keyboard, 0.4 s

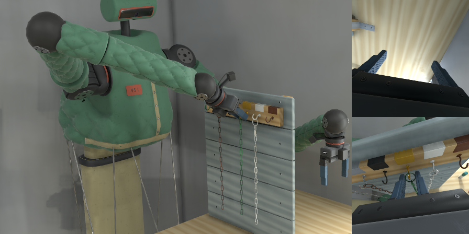R 194 461 1914, 62 60 51, 63 0 -77, 24. L 533 727 1997, 0 100 0, 78 0 63, 110. Camera 1708, -1 23 97, 100 5 0

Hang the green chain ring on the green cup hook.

R> a4 r12 s1 k9 j11 x5 L> d1 w1
